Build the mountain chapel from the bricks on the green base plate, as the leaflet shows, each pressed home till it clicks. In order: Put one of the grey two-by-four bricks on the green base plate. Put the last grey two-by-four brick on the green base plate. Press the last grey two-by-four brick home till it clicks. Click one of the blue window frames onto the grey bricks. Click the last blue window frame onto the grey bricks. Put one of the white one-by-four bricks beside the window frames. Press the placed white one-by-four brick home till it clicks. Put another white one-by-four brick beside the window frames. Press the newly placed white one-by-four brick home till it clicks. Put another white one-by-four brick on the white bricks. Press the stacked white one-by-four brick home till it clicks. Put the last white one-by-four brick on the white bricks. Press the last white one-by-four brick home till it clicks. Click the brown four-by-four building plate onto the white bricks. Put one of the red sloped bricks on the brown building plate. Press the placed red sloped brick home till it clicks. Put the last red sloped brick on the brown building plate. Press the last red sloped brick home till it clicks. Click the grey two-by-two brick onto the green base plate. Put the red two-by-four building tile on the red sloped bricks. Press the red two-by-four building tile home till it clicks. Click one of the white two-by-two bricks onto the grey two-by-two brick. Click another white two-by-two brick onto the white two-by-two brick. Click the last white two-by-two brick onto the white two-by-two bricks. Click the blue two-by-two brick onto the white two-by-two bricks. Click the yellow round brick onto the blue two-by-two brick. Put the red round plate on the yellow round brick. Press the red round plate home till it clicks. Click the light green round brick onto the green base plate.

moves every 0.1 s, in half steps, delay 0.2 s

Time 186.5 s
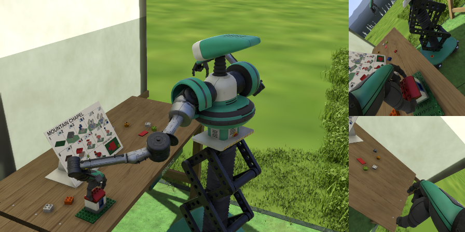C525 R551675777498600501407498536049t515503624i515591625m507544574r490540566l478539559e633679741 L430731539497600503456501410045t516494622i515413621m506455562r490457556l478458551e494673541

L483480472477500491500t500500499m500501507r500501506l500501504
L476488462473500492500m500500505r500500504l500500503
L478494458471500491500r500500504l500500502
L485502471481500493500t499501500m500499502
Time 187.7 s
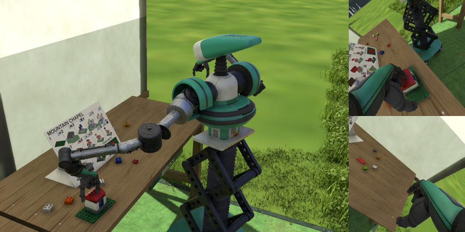C525 R552675777498600501407498536049t515503624i515591625m507544574r490540566l478539559e633679741 L426726530505598480455485412048t515497624i515412625m506456574r490460566l479461559e484665545

hold
Li501496501
hold
Li501495501l501500500
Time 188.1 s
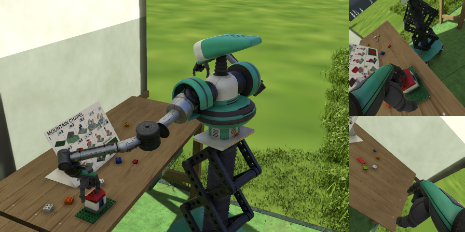C525 R552675777498600500407498536049t515503624i515591625m507544574r490540566l478539559e633679741 L426726530506598483454487412048t515497624i515412625m506456574r490460566l478461560e482664545

L498530490
L498520495
L498512495i500494500
L499504497i500493500
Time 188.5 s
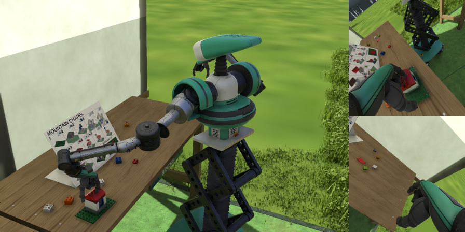C525 R552675777498600500407498536049t515503624i515591625m507544574r490540566l478539559e633679741 L425726530506598483455487412048t515497624i515412626m506456574r490460566l479461560e482664545

L499504497
L498504499
L499506502
L500510500i500498499
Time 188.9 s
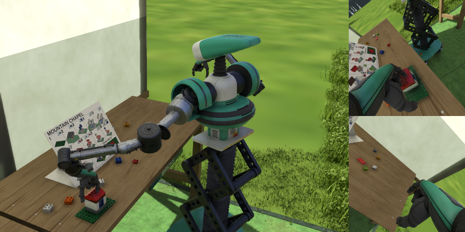C525 R551675777498600501407498536049t515503624i515591625m507544574r490540566l478539559e633679741 L425726529506598480455485412050t515497624i515408626m506456574r490460566l479461560e485664544

L499516497
L499524493i499498499
L500530491
L499534488i499499500
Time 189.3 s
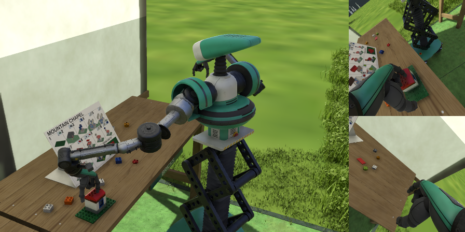C525 R551675777498600501407498536049t515503624i515591625m507544574r490540566l478539559e633679741 L425726530505598479455484412050t515497624i516408625m506456574r490460566l479461560e484664544

L498534490i499499500
hold
Li500499500
Li500499500
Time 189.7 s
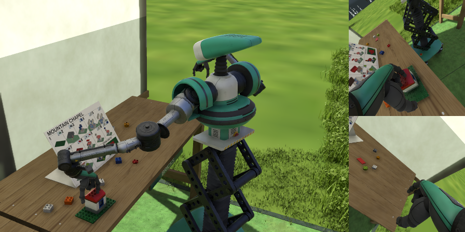C525 R552675777498600500407498536049t515503624i515591625m507544574r490540566l478539559e633679741 L426727529506598482454486412050t515497624i515409625m506456574r490460566l479461560e483664545

L496530489
L496522494
L496512498i500500501
L497504501
L497496501
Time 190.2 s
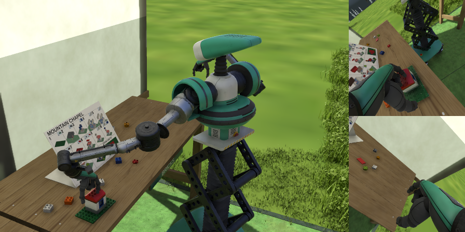C525 R552675777498600500407498536049t515503624i515591625m507544574r490540566l478539559e633679741 L425727529506598482454487412050t515497624i515409624m506456574r490460566l479461560e483664545

L499486502i499500501
L499472506497498501500
L496460531502484501500
L492456563505468503500t500499499i500499499
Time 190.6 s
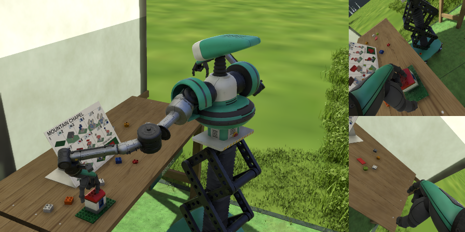C525 R551675777498600501407498536049t515503624i515591625m507544574r490540566l478539559e633679741 L425726530505598479455484412050t515497624i515409626m506456574r490460566l479461560e485665544

L489466588509450504500t500495495i500504494e540526486
L487482600511436505500t501489487i500509488e551536487
L487494605514428509500t501489484i501512483e559546488
L489498606515426511500t501491487i501510487
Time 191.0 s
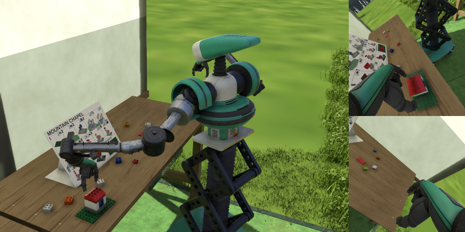C525 R551675777498600501407498536049t515503624i515591625m507544574r490540566l478539559e633679741 L424718541507598483474485405047t515495623i515410625m506456574r490460566l479461560e490667541

L490500608514424513500t501490494i502510494
L489500615512426512500t501490498i502510499
L488500627508444511500t501496500i501505500
L485500637507464508500i500505500
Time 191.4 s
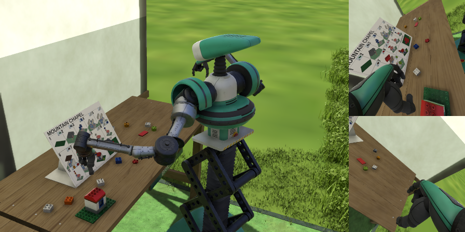C525 R551675777498600501407498536049t515503624i515591625m507544574r490540566l478539559e633679741 L421718563506600494525493403026t516481607i516425608m506456574r490460566l479461560e503677540

L483500643505482504500t500501500e474500508
L484500641
L484502634t500496500
L486502622t500498499i501502499
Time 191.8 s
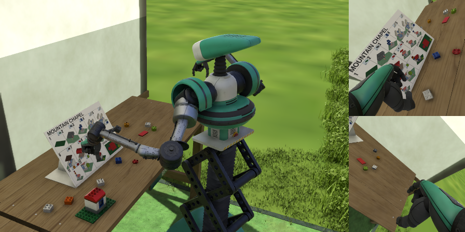C525 R551675777498600501407498536049t515503624i515591625m507544574r490540566l478539559e633679741 L418718590502600499552498415018t517477607i517433608m506456574r490460566l479461560e505682541

L488502599t500499500i500500499
L492500572t500498500
L495500538
L498500514
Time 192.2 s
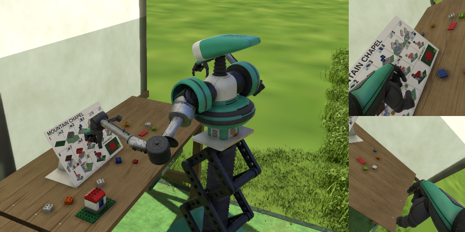C525 R551675777499600501407498536049t515503624i515591625m507544574r490540566l478539559e633679741 L415718614502600499553498415014t517475606i518434607m506456574r490460566l479461560e493678544

hold
hold
hold
B503492500
B508478500
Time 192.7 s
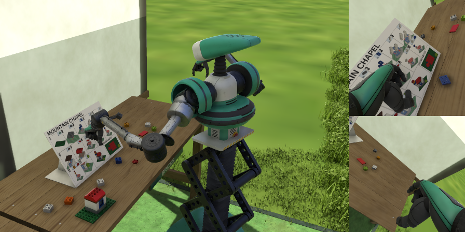C525 R551675777498600501407498536049t515503624i515591625m507544574r490540566l478539559e633679741 L415718619501600499553499415013t517473607i517433607m506456574r490460566l479461560e489676545

B513465501
B515461501
B513466501
L500500500 B507480500
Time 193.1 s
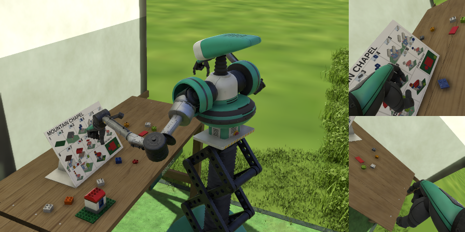C525 R552674780499600502407498536049t515503624i515591625m507544574r490540566l478539559e636679748 L416719623501600500553499415013t517473607i517433607m506456574r490460566l479461560e493676552

hold
hold
hold
hold
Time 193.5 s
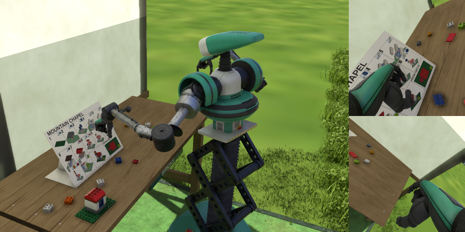C525 R559676795498600500407498536049t515503624i515591625m507544574r490540566l478539559e641679757 L423717637501600498553498415013t517473607i517433607m506456574r490460566l479461560e497676562

hold
hold
hold
hold
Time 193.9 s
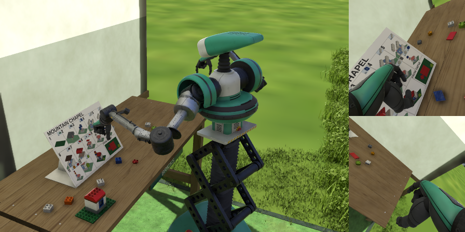C525 R558675793498600501407498536049t515503624i515591625m507544574r490540566l478539559e640679757 L422718635501600499553499415013t517473607i517433607m506456574r490460566l479461560e497676561

hold
hold
hold
Le505524509
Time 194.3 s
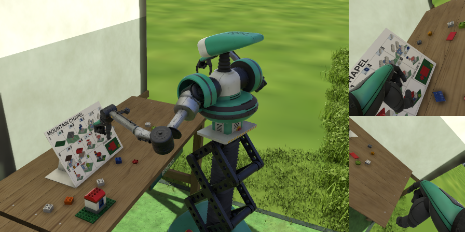C525 R558675792498600501407498536049t515503624i515591625m507544574r490540566l478539559e640679757 L422718635501600499553499415013t517473607i517433607m506456574r490460566l479461560e497676561

Le508544520
L499500497e509554527
Le509550528
L500500500e505538522
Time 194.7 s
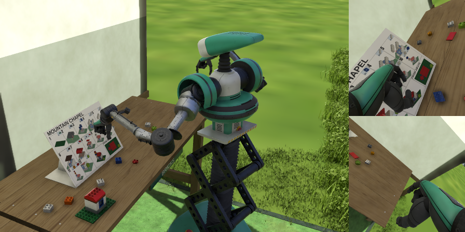C525 R558675793498600501407498536049t515503624i515591625m507544574r490540566l478539559e640679757 L422718635501600499553499415013t517473607i517433607m506456574r490460566l479461560e498681563

Le501518512
hold
hold
hold
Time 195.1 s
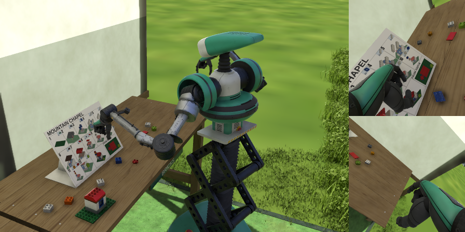C525 R558675793498600501407498536049t515503624i515591625m507544574r490540566l478539559e640679757 L422718635501600499553499415013t517473607i517433607m506456574r490460566l479461560e499688567

L510500525500496500500
L521500552500492500500
L534498583500486500500
L539498603501480498500
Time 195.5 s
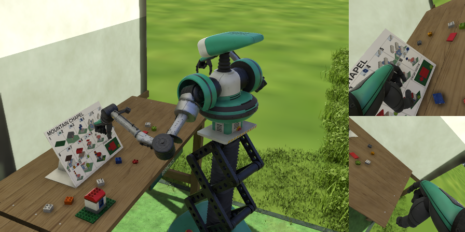C525 R558675793498600501407498536049t515503624i515591625m507544574r490540566l478539559e640679757 L423718637501600499554499416013t517473607i517433607m506456574r490460566l479461560e499688568

L541498617504472497500
L538498625504466497500e444498547
L533500626504462497500e439514571
L525500629504460497500e444534599
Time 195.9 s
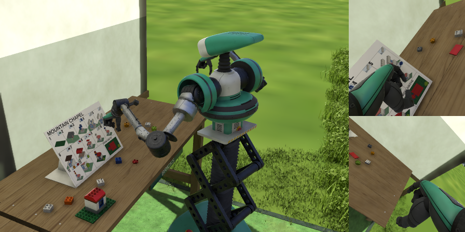C525 R558675793498600501407498536049t515503624i515591625m507544574r490540566l478539559e640679757 L430718656502600500565498424013t517473607i517433607m506456574r490460566l479461560e492687571

L513500630505460498500e456552625
L500498633505460498500
L480498630504458500500
L460498625504458500500
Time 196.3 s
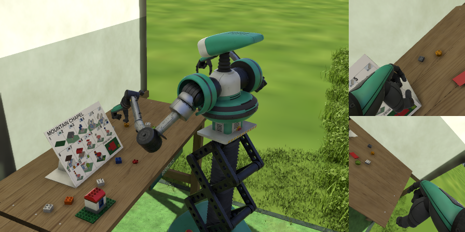C525 R558675793499600501407498536049t515503624i515591625m507544574r490540566l478539559e640679757 L435718686503600503585499447013t517473607i517433607m506456574r490460566l479461560e481693590

L436506611504460500500
L420518597504462500500
L418544583504464500500
L429570570504466500500
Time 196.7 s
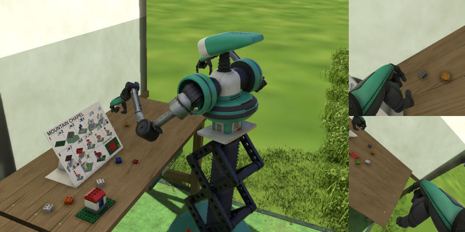C525 R558675793498600501407498536049t515503624i515591625m507544574r490540566l478539559e640679757 L428718708503600505595499470013t517473607i517433607m506456574r490460566l479461560e477698622

L448592548504472502500
L469600527504478502500
L487588509502486501500
L496566500502492501500
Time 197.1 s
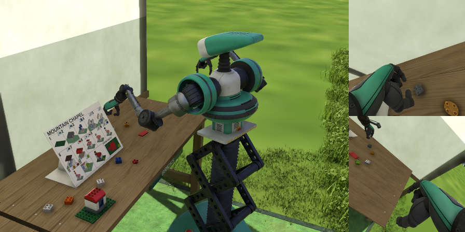C525 R558675793499600501407498536049t515503624i515591625m507544574r490540566l478539559e640679757 L413733724501600508600499495013t517473607i517433607m506456574r490460566l479461560e478693643

L499538497
hold
hold
hold
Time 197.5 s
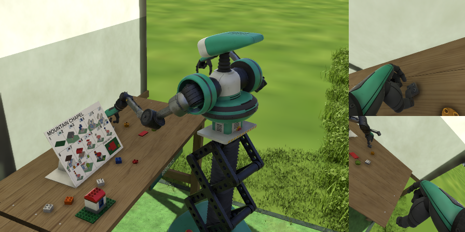C525 R558675793498600501407498536049t515503624i515591625m507544574r490540566l478539559e640679757 L412744725500600509600500500013t517473607i517433607m506456574r490460566l479461560e481694647

L499512497
L500524496501498498500
L501530498
L501528498
L502524501
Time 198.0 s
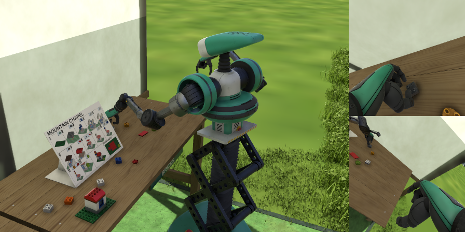C525 R558675793498600501407498536049t515503624i515591625m507544574r490540566l478539559e640679757 L412746725500600509600500500013t517473607i517433607m506456574r490460566l479461560e482695647

L500518500t500498500i500502501
L500508500t500496500i500504501
L500504500i500505500
Lt501497500i501505500
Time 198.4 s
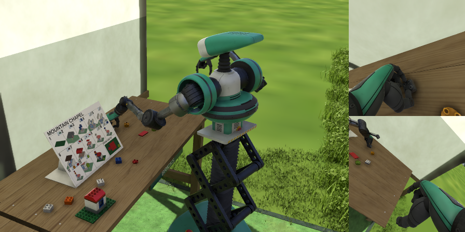C525 R558675793498600501407498536049t515503624i515591625m507544574r490540566l478539559e640679757 L412751724501600509600499501013t517473607i517433607m506456574r490460566l479461560e482695648

Lt500501499i500501499
Lt501498498i501503498m500500498r500500499l500500499
Lt501495497i501506497m500500497r500500497l500500497
Lt501494497m500500497
